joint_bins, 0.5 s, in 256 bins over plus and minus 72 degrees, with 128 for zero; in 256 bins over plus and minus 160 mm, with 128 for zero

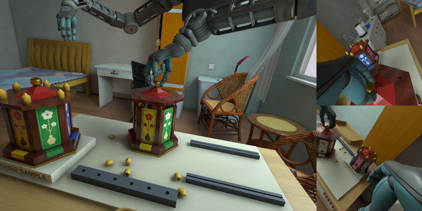R joints 35 49 -22 87 82 -80 -46, 571 -339 1145, 0 0 -100, 50 87 0, 63, tips 15 8 124, 23 86 125, 6 86 126, -10 40 66. L joints 52 59 -92 131 12 -58 71, 396 127 1023, 6 -3 -100, -93 36 -7, 18, tips 15 -30 124, 24 -62 125, 6 -62 125, -10 -43 56. Torso joints 553. Base. Camera 727 579 1143, -57 -75 -34, -81 58 8

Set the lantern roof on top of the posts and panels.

128 128 128 128 128 128 128 167 128 128 128 128 128 128 128 128 128 128 128 128 126 127 128 127 125 129 129 8 128 128 128 128 128 128 128 128 128 128 128 128 128 128 128 128
